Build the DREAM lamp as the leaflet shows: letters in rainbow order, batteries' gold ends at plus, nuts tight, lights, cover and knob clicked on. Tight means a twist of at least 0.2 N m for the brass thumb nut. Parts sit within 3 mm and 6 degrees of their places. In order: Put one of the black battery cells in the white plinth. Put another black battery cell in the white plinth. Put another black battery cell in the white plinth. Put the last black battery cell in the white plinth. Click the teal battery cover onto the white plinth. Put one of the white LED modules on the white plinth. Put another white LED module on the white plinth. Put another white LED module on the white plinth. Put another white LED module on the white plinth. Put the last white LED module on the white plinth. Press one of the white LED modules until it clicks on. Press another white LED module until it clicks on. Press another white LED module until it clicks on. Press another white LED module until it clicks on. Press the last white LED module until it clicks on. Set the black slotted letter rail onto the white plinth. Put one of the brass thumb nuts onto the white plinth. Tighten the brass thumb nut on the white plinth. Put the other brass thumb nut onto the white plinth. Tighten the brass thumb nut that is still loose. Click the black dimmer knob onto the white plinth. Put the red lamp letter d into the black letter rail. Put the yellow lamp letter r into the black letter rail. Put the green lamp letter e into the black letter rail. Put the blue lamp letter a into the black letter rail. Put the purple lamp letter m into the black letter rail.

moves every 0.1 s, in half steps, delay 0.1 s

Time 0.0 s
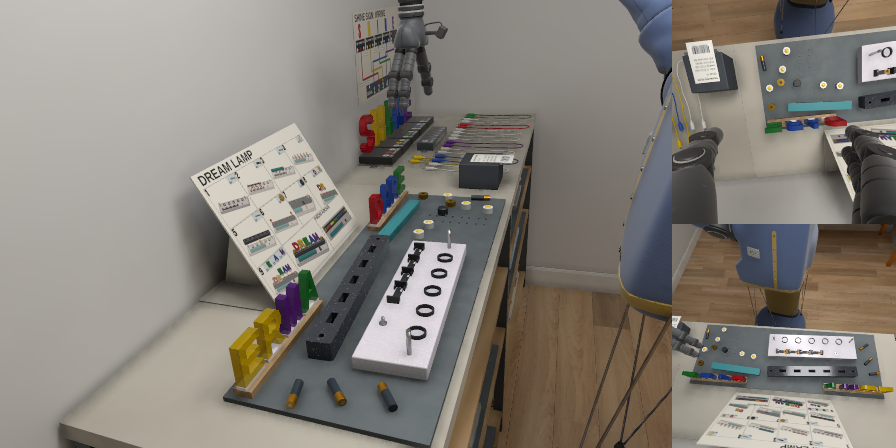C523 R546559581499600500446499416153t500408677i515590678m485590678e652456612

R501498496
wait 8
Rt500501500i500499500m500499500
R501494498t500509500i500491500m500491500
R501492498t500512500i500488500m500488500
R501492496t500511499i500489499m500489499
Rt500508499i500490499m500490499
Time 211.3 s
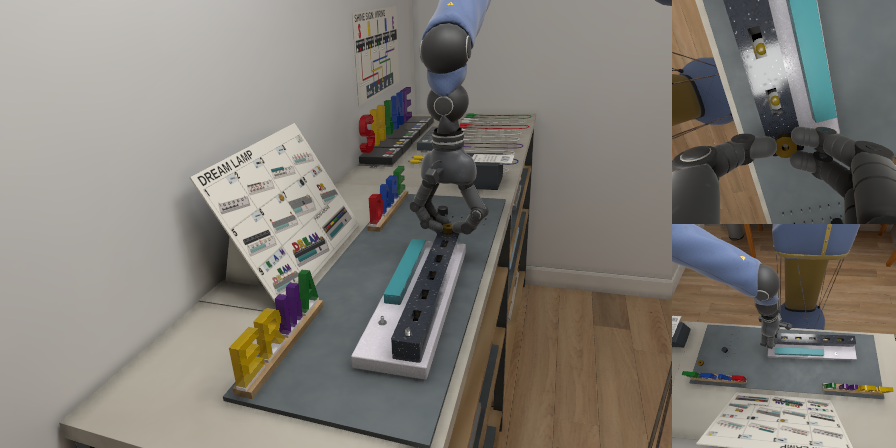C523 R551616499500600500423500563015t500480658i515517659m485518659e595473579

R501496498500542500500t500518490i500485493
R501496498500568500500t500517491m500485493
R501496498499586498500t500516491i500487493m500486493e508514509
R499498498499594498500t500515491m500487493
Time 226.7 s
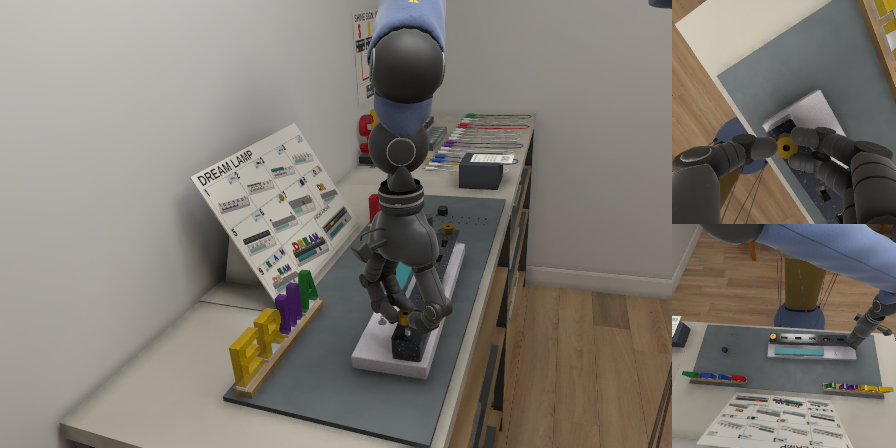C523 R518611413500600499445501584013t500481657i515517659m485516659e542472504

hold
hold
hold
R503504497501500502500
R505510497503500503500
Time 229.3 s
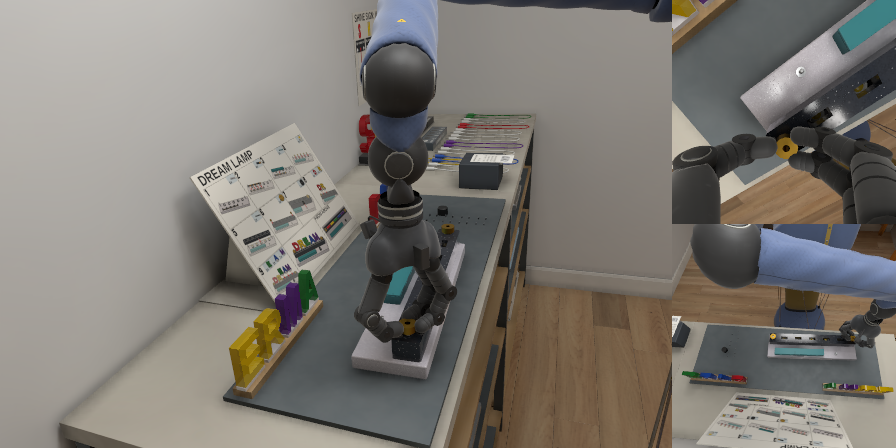C523 R517615413500600500594500534013t500481658i515517659m485516660e540493511

R498498501502598501500
R498498501502598501500
R500498500500598500500e501532511
R500498500501598498500
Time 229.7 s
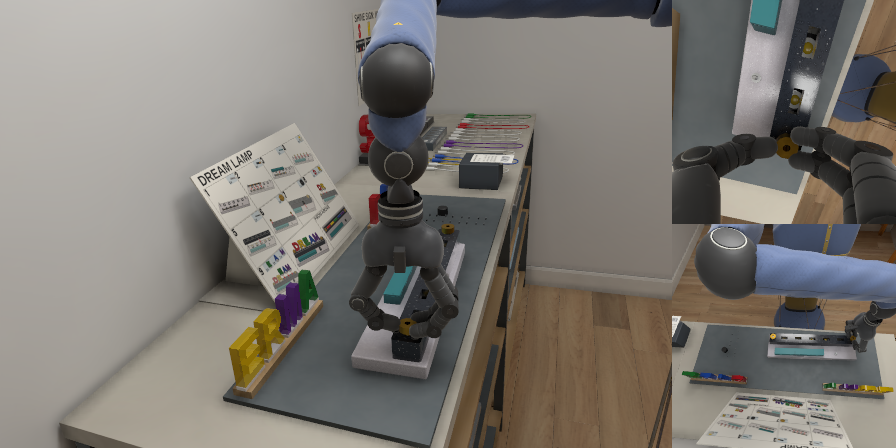C523 R517615414500600500593500463013t500481658i515517659m485516660e540500514

R500498500501594498500
R500498500500592500500e501502502
R500498500502590501500e501478498
R500498500502590501500
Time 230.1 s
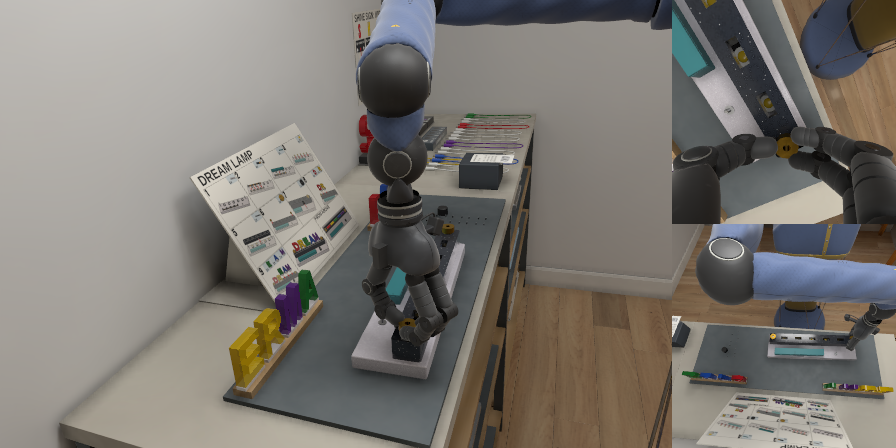C523 R517615414500600500548500413013t500481658i515517659m485516659e540500514

R501498498500592500500e502516509
R501498498500590500500
R501498498500590500500e501490498
R501498498500594500500e501482498
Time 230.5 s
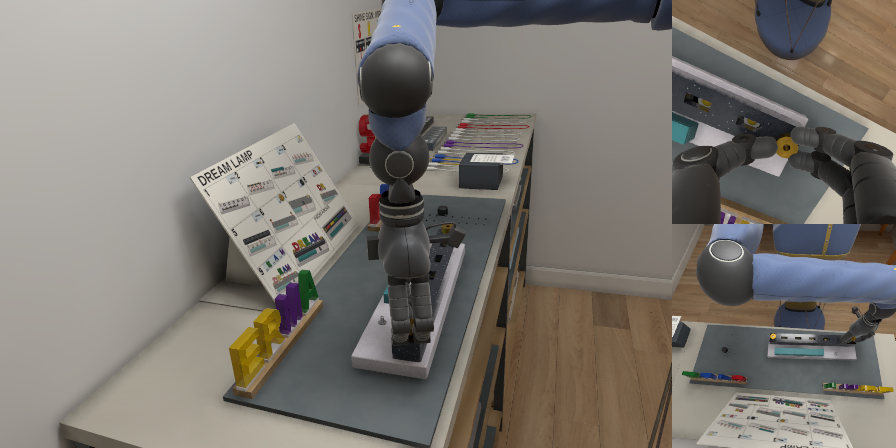C523 R518615414500600500483500401013t500481658i515517659m485516659e540502515

R501496496501596498500
R501498498501596498500e501522504
R501498498500594500500e501488496
R501498496500588500500t500506497i500494497m500495498e500472492
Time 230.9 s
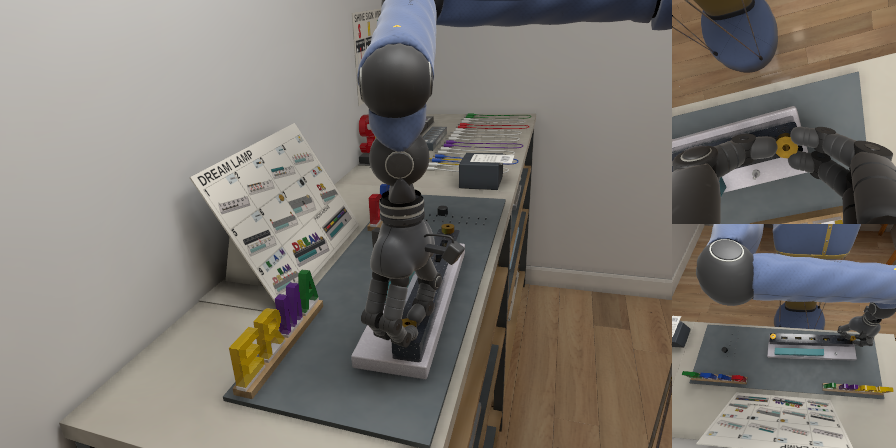C523 R518616414500600500429500429013t500481658i515517659m485516659e540503515

R499498496500576500500t500502499i500498499m500499499e501478498
R499498498500552500500t500499500i500501500m500501500
R501498498500504500500t500498500i500503500m500503500
R500498500500458500500t500497500i500504500m500504500
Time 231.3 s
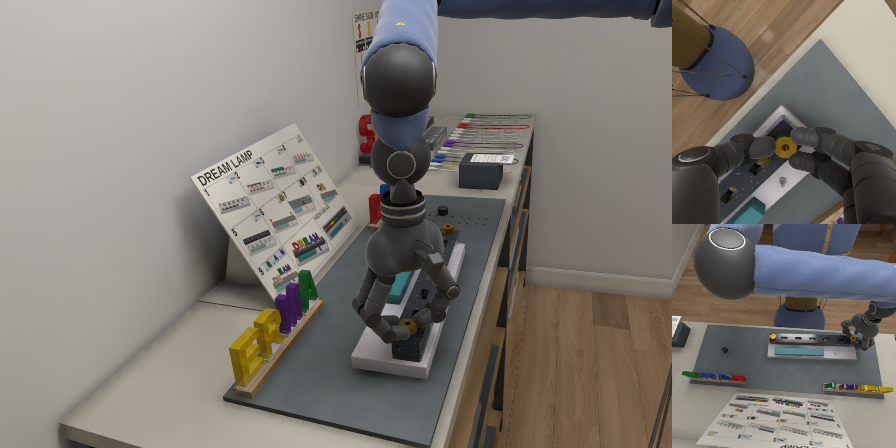C523 R518615414500600500406500465017t500478658i515518659m485517659e540499514

R500498500500424500500t500497500i500504500m500504500e501476496
R501498498500408500500t500497500i500503500
R501498498500402500500t500499500i500502500
R501498498500400500500e501468490
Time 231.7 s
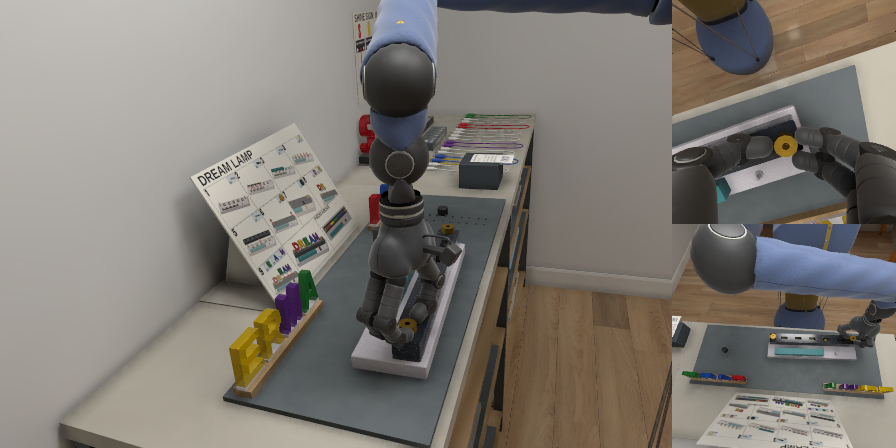C523 R518615414500600500444500417024t500475658i515522659m485521660e540493512

R499498498500400500500m500501500
R499496498500402500500m500502500e501466488
R501498498500402500500
R499498498498402499500e503466488
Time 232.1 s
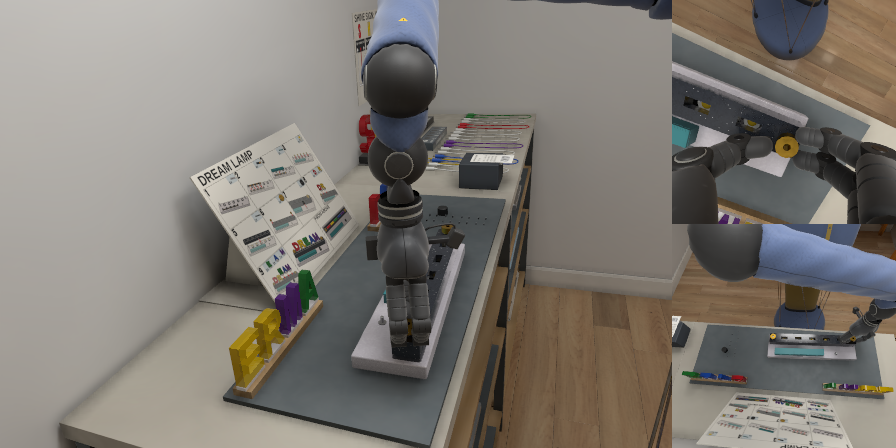C523 R517615414500600500514500401025t500475658i515522659m485522660e540485509

R501500498500400500500
R499496496499400502500
R501498496499402502500e502468484
R499498496500402500500
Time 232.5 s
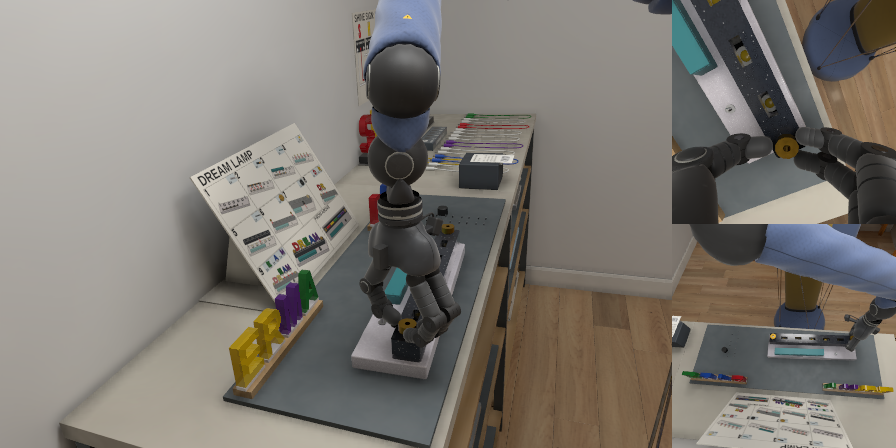C523 R517615414500600500577500436025t500475658i515522659m485523660e541478505

R501498496500402500500e504466480
R499498496498400499500
R501498496498398499500e505464474
R501498496500398500500
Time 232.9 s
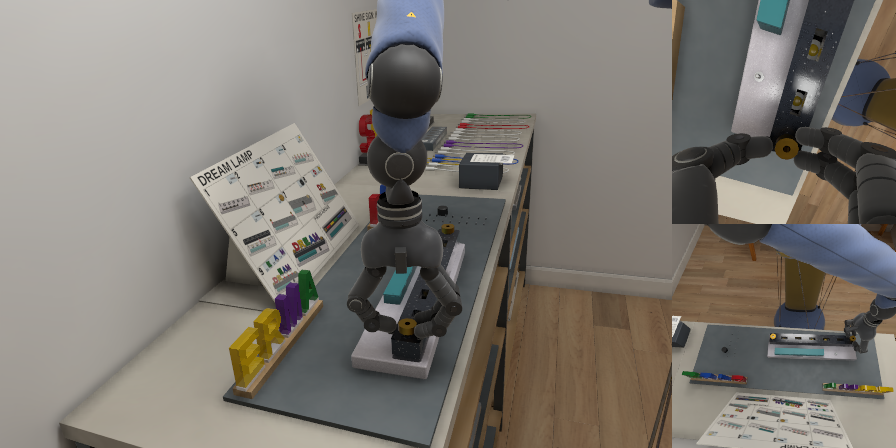C523 R517615414500600500600500505025t500475658i515522659m485523660e542470500

R503498497500398500500
R503498497500398500500e507462475
R501498496498396501500
R503498497498396501500
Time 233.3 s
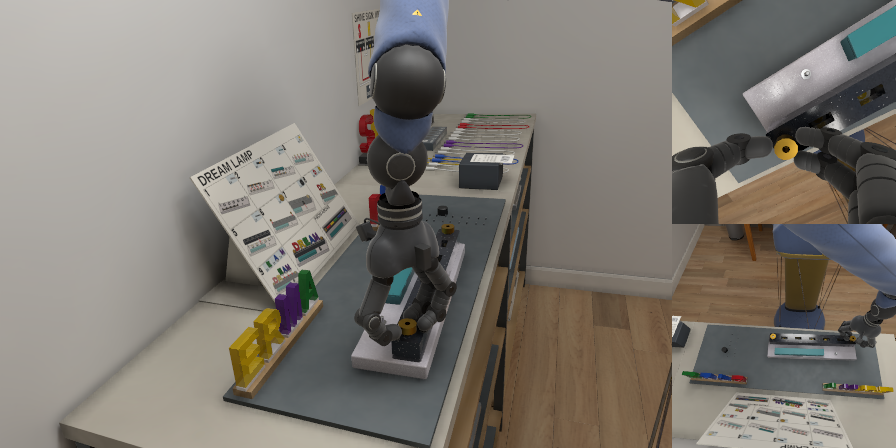C523 R517615413500600500569500572025t500475658i515522659m485523660e543461494

R503498497500396500500e509462469
R505498497500398500500
R503498497500398500500e510462463
R505498497498396499500
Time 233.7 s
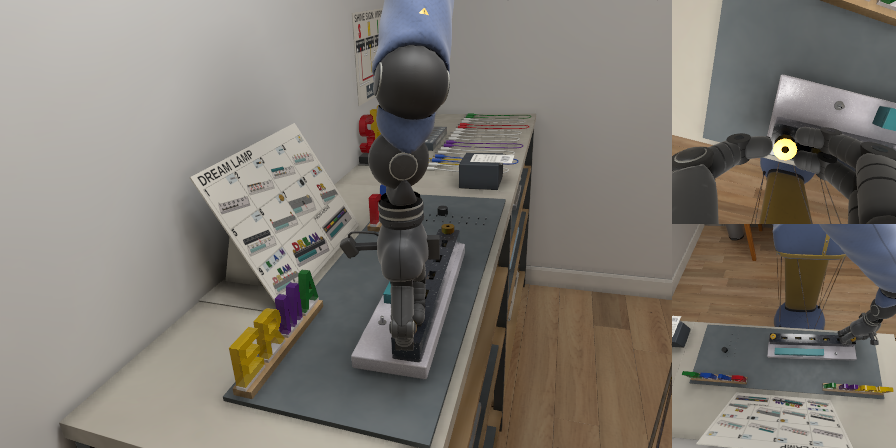C523 R517615413500600500500500600025t500475658i515522659m485523660e545453486

R504498499498396499500
R502498501500398500500e512466458
R502498501500398500500
R502496501498398499500t500504500i500497500m500497500
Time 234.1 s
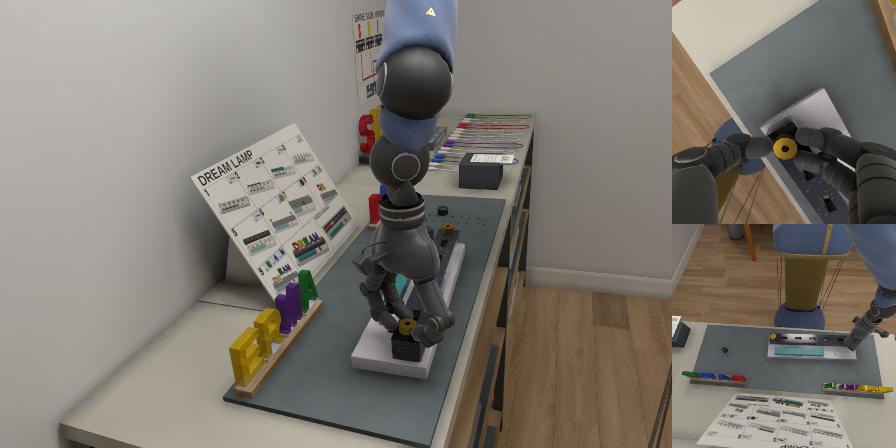C523 R518615413500600500430500572025t500475658i515522659m485523660e548445477

R502498499498414499500t500506500i500496500m500496500e499500502
R502498501499434502500m500496500e487530540
R502498501499460502500t500498500i500496500m500496500e486534542
Rt500501499i500499500m500498500
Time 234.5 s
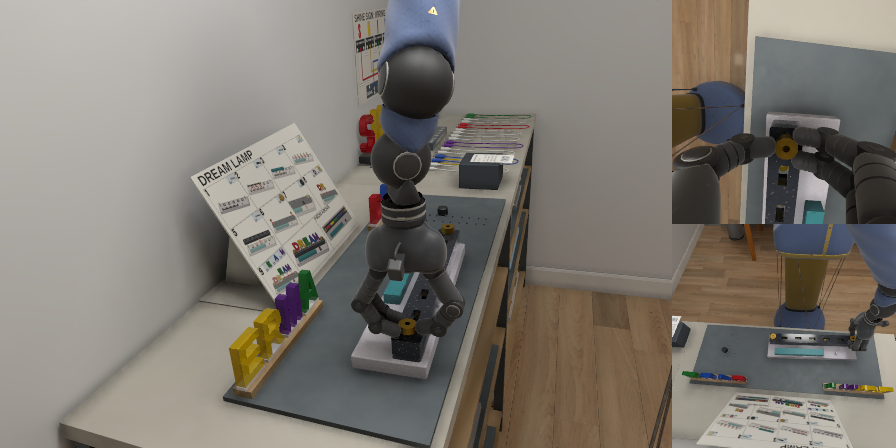C523 R518615413500600500405500531017t500479659i515519659m485519660e548446478

Rt500510494i500493496m500493496
Rt500515492i500491495m500491495
R501498498500504500500t500511494i500492496m500493496
R499496498500522500500t500511494i500491496m500492497e491524531
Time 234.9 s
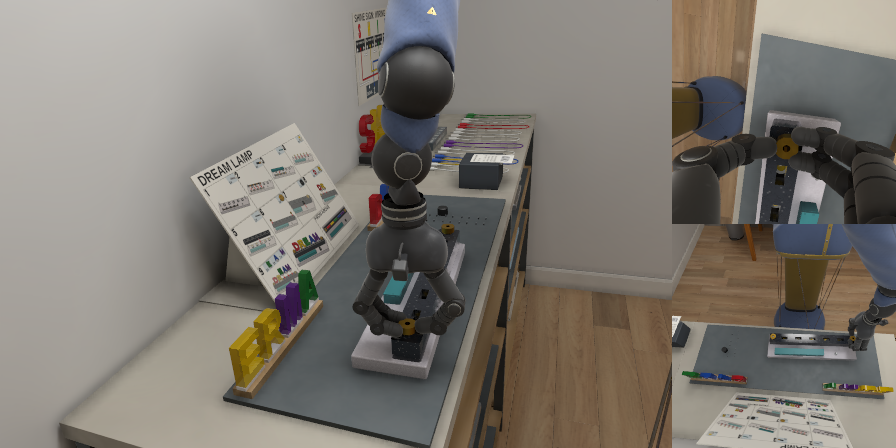C523 R518616413500600500404500529013t500481657i515517659m485516658e547448481

R499496498500546500500t500512493i500490496m500491496e483550553
R499496498500574500500t500514492i500490495m500490495
R497496497501594498500t500517491i500487494m500488495
R497496497502602499500
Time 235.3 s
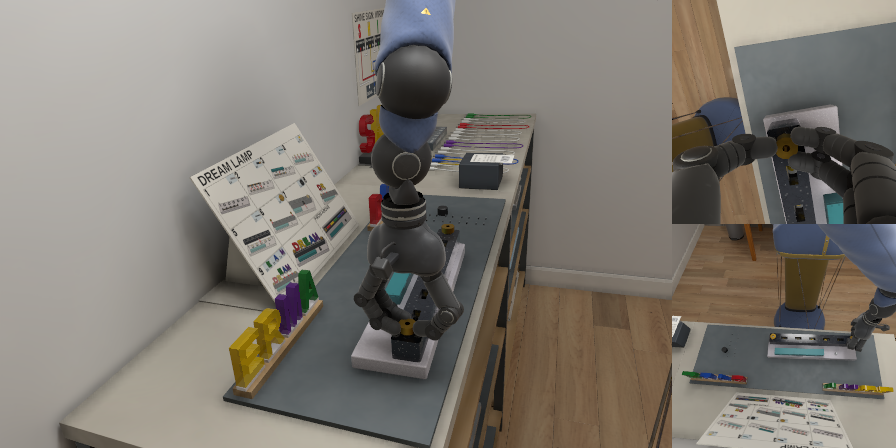C523 R518616413500600500429500571012t500481658i515517659m485516658e544457491

R497496497502604501500t500515492i500488495
R496496499502606501500t500514493i500490496m500491496
R498496499500606500500t500512493i500491496m500492496e493542531
R498498499500606500500t500511494m500493497
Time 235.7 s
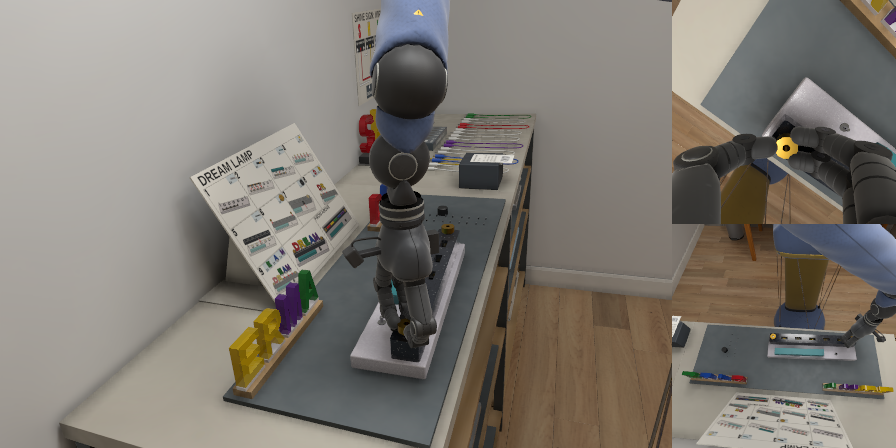C523 R517615413500600500498500600013t500481658i515517659m485516659e542466497

R498496499500604500500t500510494i500492496m500494497
R498496499500604500500t500509495i500493497m500495498
R498498501502604499500t500508495i500494497e493540523
R498496501502602499500
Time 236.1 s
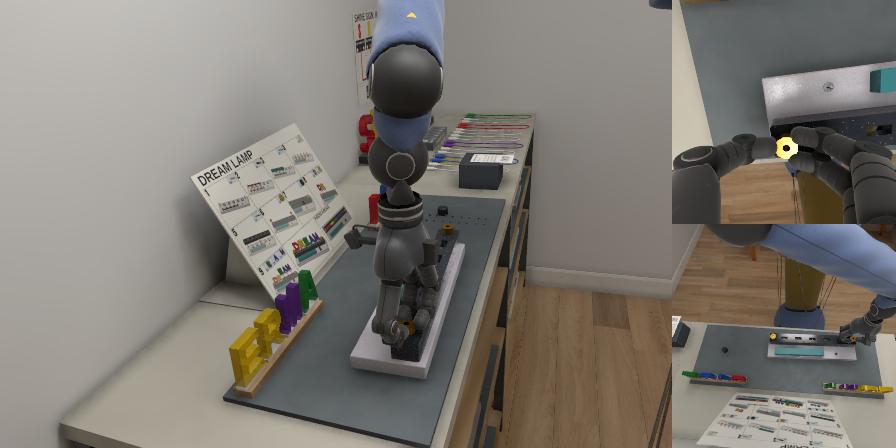C523 R517615413500600500567500574013t500481658i515517660m485516660e541475503

R500498500502600501500e498522516
R499498502500596500500t500508496e501512513
R499496502500590500500i500493497
R501496502500592500500m500494497
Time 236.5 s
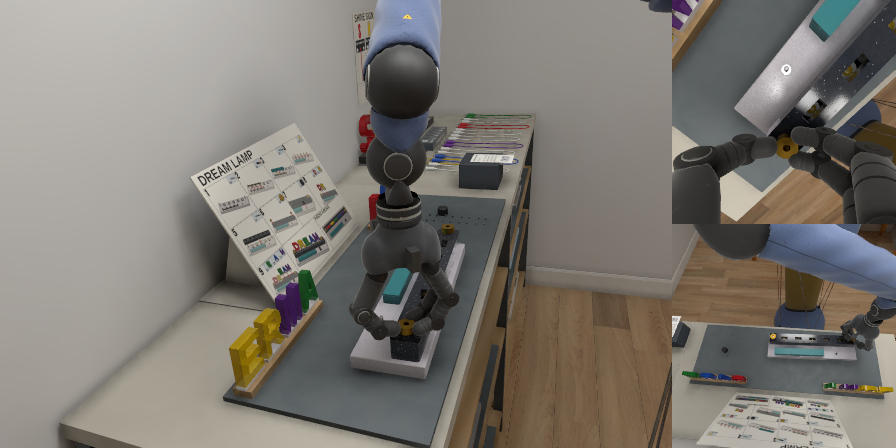C523 R516615414500600500598500520013t500481658i515517660m485516660e541478505

R501496502500596500500
R502496501502598499500e497536518
R502496501502600499500
R502496501502600501500
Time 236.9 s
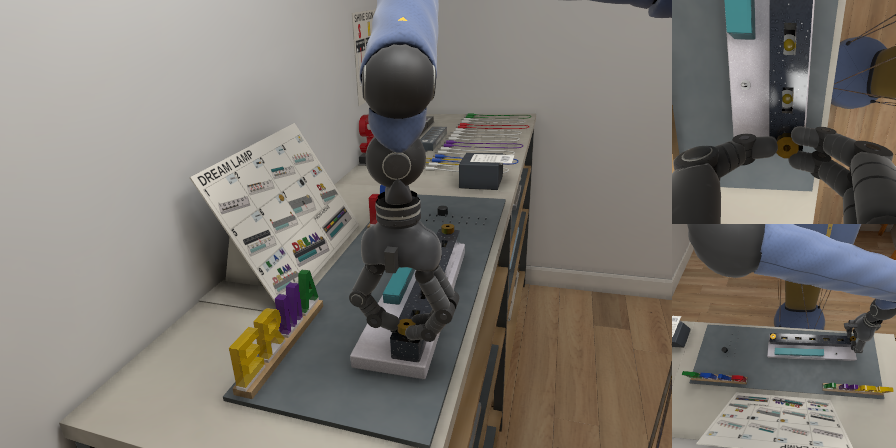C523 R516615414500600500588500452013t500481659i515517660m485517660e540485509

R502496499500600500500e500532515
R502496499500600500500
R502496499500598500500
R502496499500598500500
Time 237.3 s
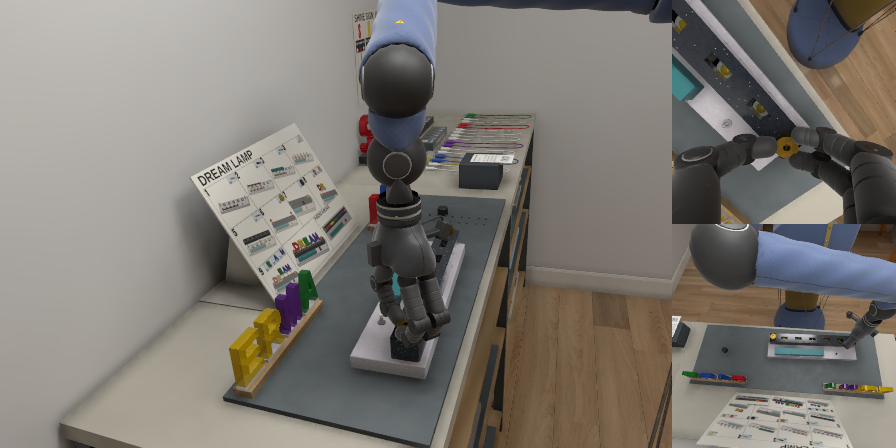C523 R517616415500600500524500403013t500481659i515517660m485517660e540494513

R503496497501600498500e500530508
R503496497501600498500
R503496497502598501500
R501496496502596501500
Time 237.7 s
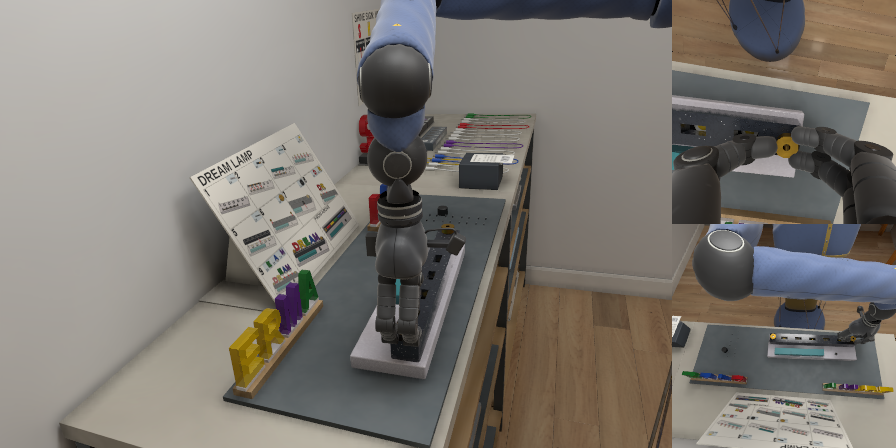C523 R517616415500600500453500412013t500481659i515517660m485516660e540501515

R501496496500592500500e501524504
R501496496500588500500t500506497i500495497m500496498e501496498
R501496496501578498500t500502499i500498499m500499500e500478494
R501496496501562498500t500499500i500501500m500501500
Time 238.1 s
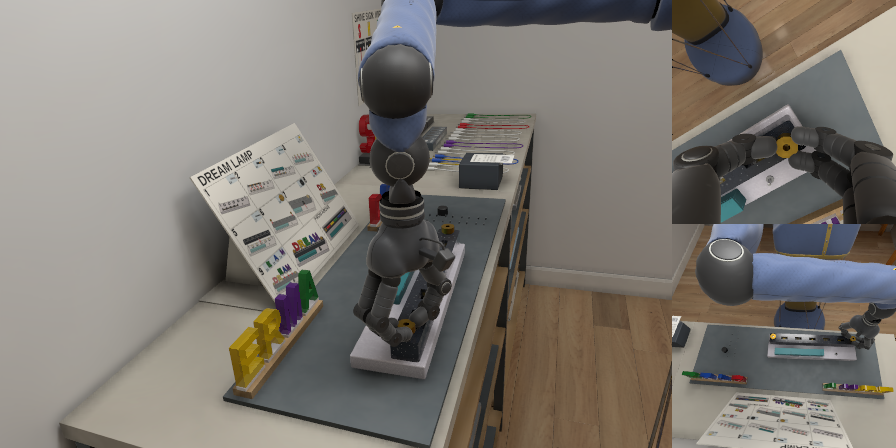C523 R518616414500600500410500457014t500481659i515517660m485516660e540501514

R501496496500516500500t500498500i500502500m500502500
R501496498500468500500t500497500i500503500m500503500e501486498
R501496498500430500500t500496500i500504500m500504500
R501498498500410500500t500497499i500505500m500505500
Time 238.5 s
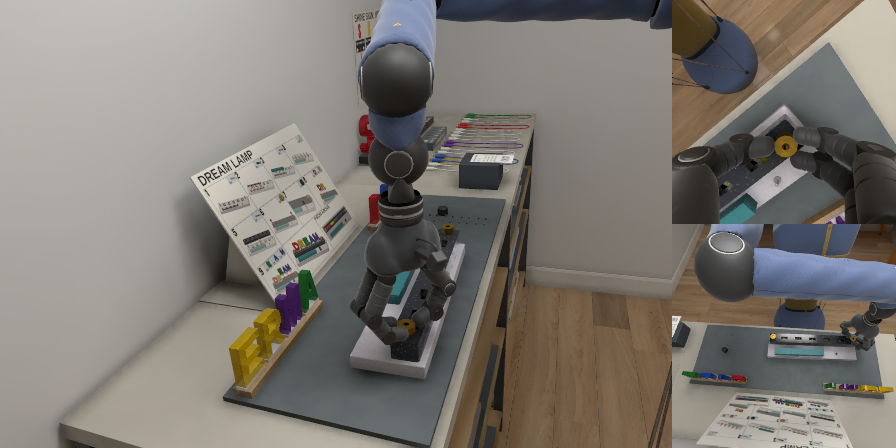C523 R517615414500600500416500445021t500477659i515521660m485520660e540498514

R501500498500402500500i500503500e500474494
R498498499499402502500m500502500
R499498498499402502500e502468494
R501500498500400500500
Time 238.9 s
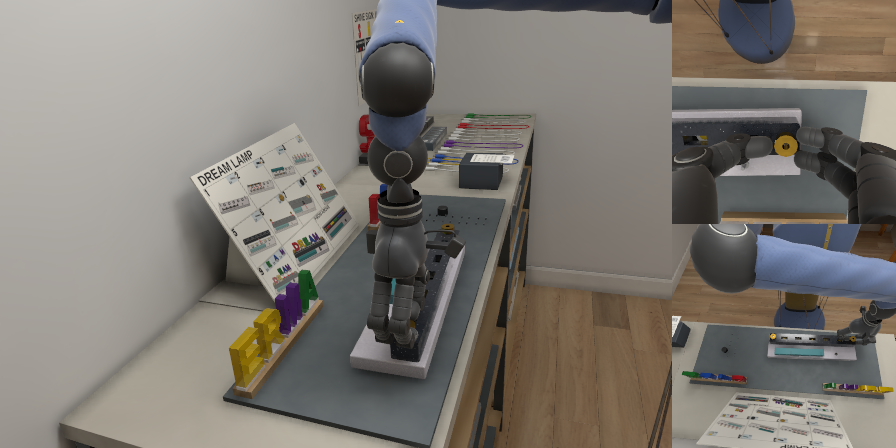C523 R517615414500600500474500403026t500475658i515523660m485523660e540492512

R501498498500400500500e501466488
R501498496500400500500
R499496498500402500500
R499498498500402500500e502466484
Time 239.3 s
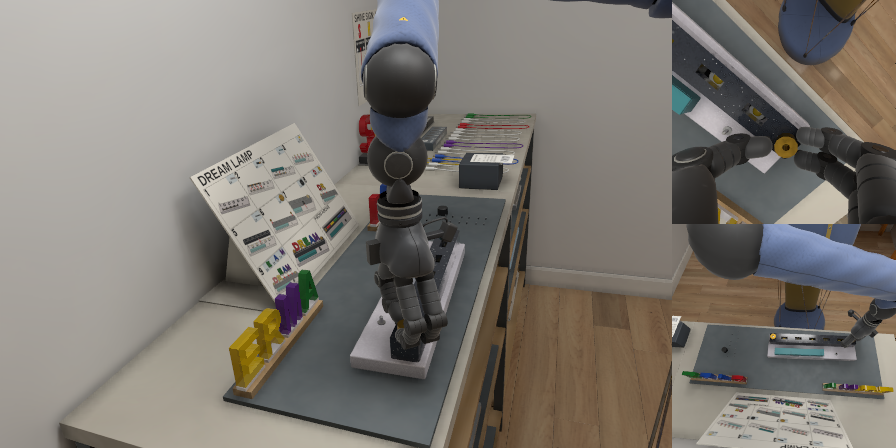C523 R517615414500600500546500411026t500475658i515523660m485523660e540485509

R499498498500402500500
R501498496500400500500
R501498496498402499500e503470482
R501498496498402499500
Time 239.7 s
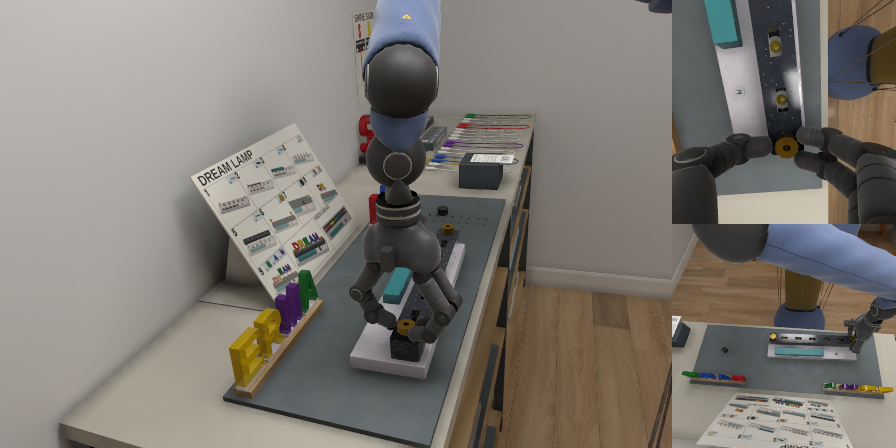C523 R517615414500600500594500465026t500475658i515523660m485523660e541477504

R501498496499400502500
R501498496499398502500e505462474
R502498494500396500500
R503496497500396500500
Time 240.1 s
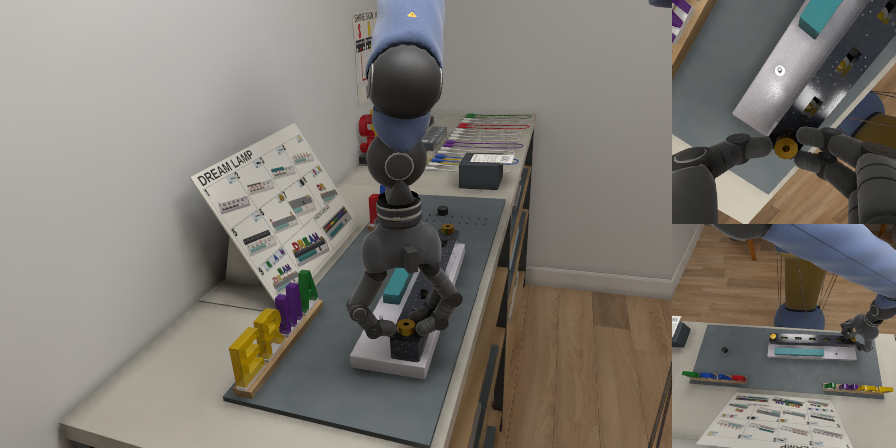C523 R516615414500600500596500529026t500475658i515523660m485523660e542471501

R503498497498398499500e507464477
R503498497498398499500
R503498497500396500500
R503498497499396502500e509464469
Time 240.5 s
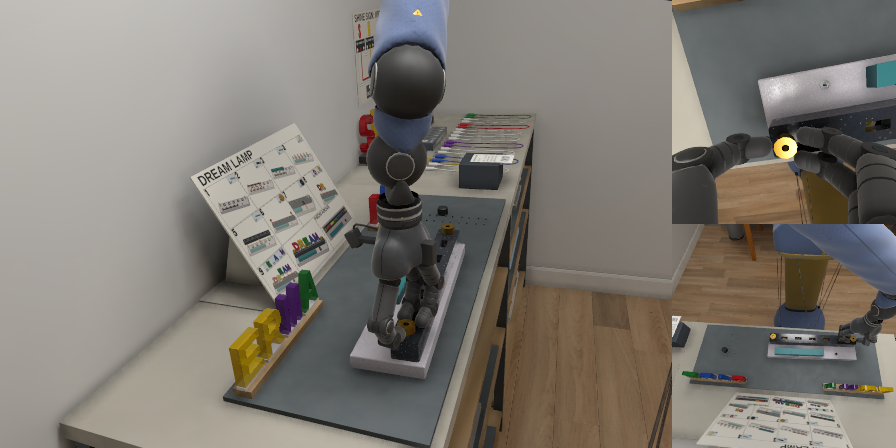C523 R517615413500600500540500592026t500475658i515523660m485523660e543460493

R502498499498398499500
R502496499498398499500
R504498499500396500500e510464463
R504498499499396502500
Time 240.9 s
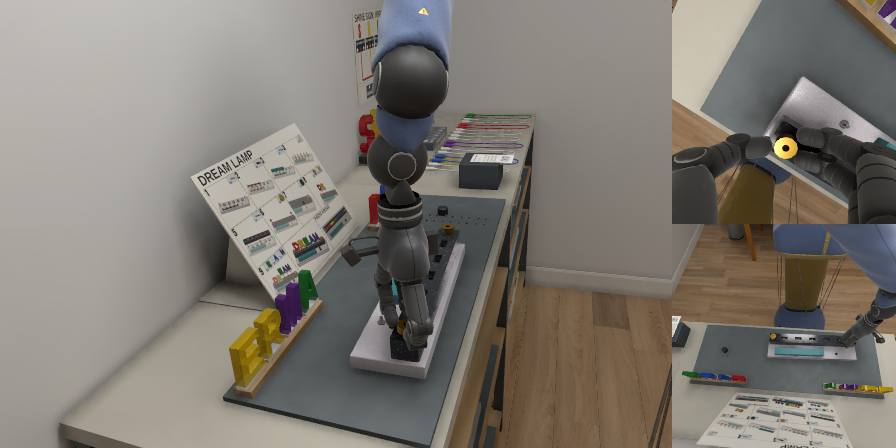C523 R517615413500600500466500594026t500475658i515523660m485523660e546452485

R504498499500396500500e511466460
R504498501500398500500t500503500i500498500m500498500
R502498501498410499500t500506500i500495500m500495500e502492492
R502498501498428499500i500495500m500495500e490528535
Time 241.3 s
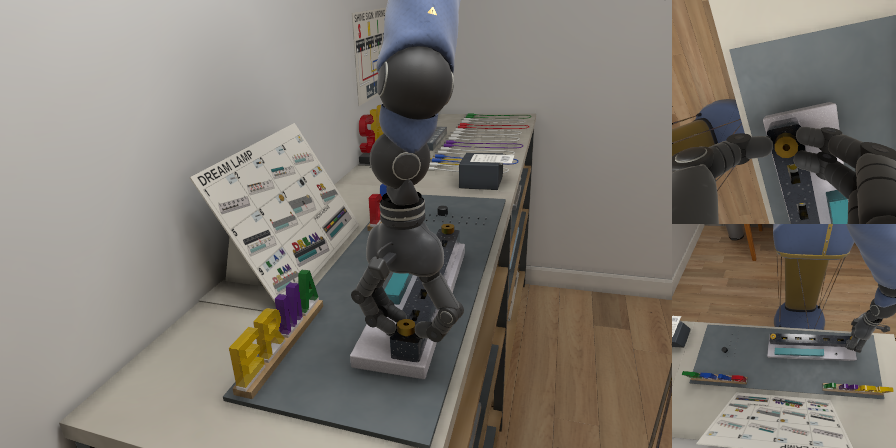C523 R518615413500600500412500547021t500478658i515522660m485521660e548446478

R500498500500456500500t500504500i500495500m500495500e486536542
R500498500500482500500t500499499i500499499m500499499
R501498498t500508495i500492496m500493496
Rt500517489i500486492m500487492
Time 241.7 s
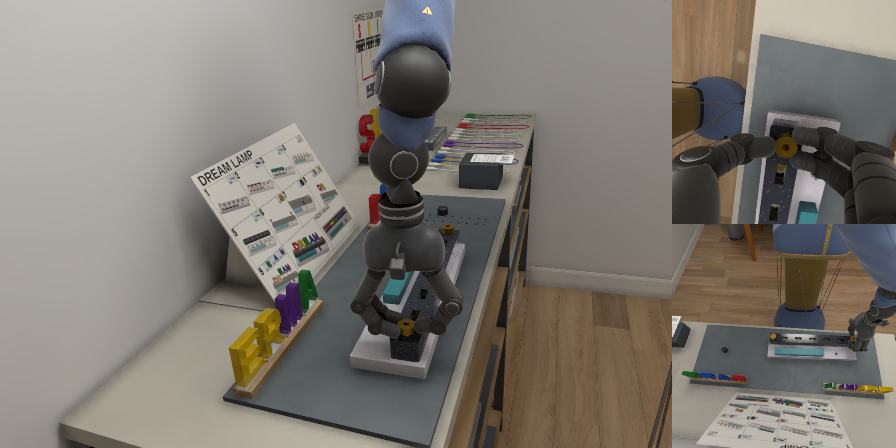C523 R517615414500600500404500528016t500479658i515518660m485517659e546450483

Rt500517489m500487493
Rt500514493i500488495m500489496
Rt500512494i500490496m500491497
Rm500492497
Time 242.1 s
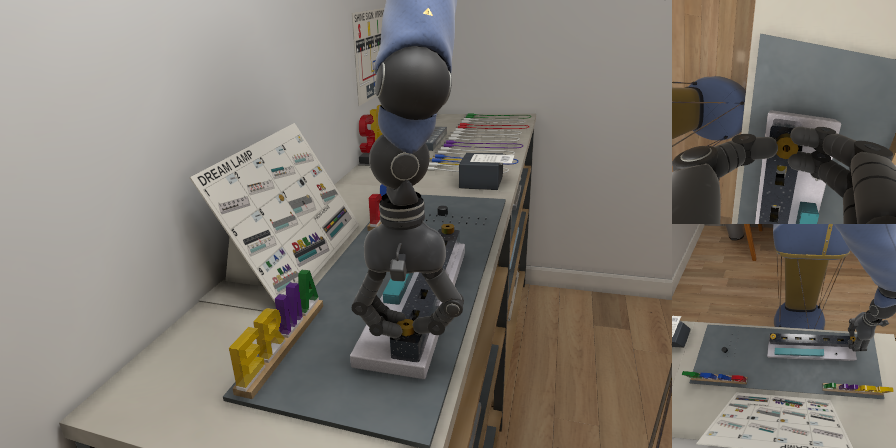C523 R518615414500600500404500529013t500481658i515517660m485516659e546450483

Rm500491496
R501498498500504500500
R501498498500524500500
R501498498500550500500t500511494i500491495m500492496
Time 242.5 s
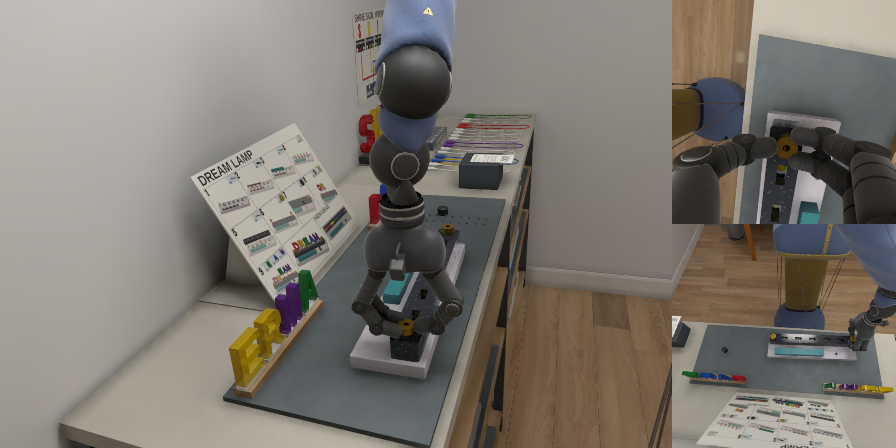C523 R518615414500600500406500535013t500481658i515517660m485516659e546451484

R499498498500576500500t500509495i500492496m500493497
R499496496500594500500t500507496i500494497m500495498
R499496496501602498500t500509496i500493497
R497498495501604498500t500510495m500494497e489540530
